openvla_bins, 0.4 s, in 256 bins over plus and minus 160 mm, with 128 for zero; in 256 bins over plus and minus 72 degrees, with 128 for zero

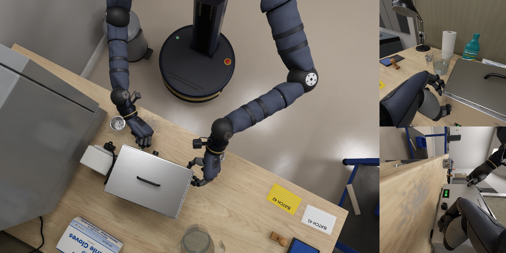R -194 81 1078, -18 85 50, 92 32 -22, 0, tips 21 44 81, 18 48 125, 6 44 74, -10 40 66, -22 39 60. L 9 170 950, -61 31 73, -33 -94 13, 33, tips 15 -20 124, 24 -75 125, 6 -62 125, -10 -40 64, -21 -39 58. Camera 1112, 0 -13 -99

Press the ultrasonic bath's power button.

129 127 128 128 128 128 0 128 128 128 128 128 128 128 128 128 128 128 128 128 128 128 128 128 128 128 128 128 37 128 126 128 128 130 127 128 130 127 128 128 126 128 128 127
